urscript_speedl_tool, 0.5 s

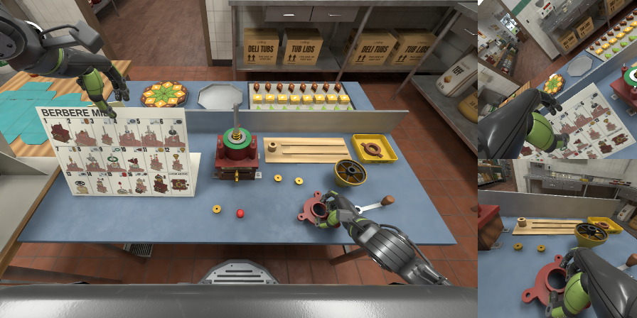R 247 581 217, -45 87 22, 44 0 90, 29, tips 16 17 108, 16 77 109, 6 44 65, -9 41 58, -21 41 53. L -274 275 349, 0 100 0, 0 0 -100, 42, tips 15 -18 125, 24 -75 126, 6 -75 125, -9 -40 66, -21 -39 60. Base. Head 0 54. Camera 618, 0 81 58, 100 0 0

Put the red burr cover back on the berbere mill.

speedl(in_tool([0.180, 0.107, -0.081, 0.02, 0.00, -0.03]), a=5) # right
rq_move(218) # right
set_thumb([0.000, 0.000, 0.000]) # right
set_index([0.000, 0.000, 0.000]) # right
set_middle([0.000, 0.002, -0.003]) # right
set_ring([-0.002, 0.001, -0.001]) # right
set_little([-0.001, 0.002, -0.004]) # right
speedl(in_tool([0.000, -0.002, 0.001, 0.00, 0.00, 0.00]), a=5) # left
rq_move(142) # left
set_thumb([0.000, 0.000, 0.000]) # left
set_index([0.000, 0.000, 0.000]) # left
set_middle([0.000, 0.000, 0.000]) # left
set_ring([0.000, 0.000, 0.000]) # left
set_little([0.000, 0.000, 0.000]) # left
set_base([0.000, 0.000, 0.000])
set_head([0.00, 0.00])
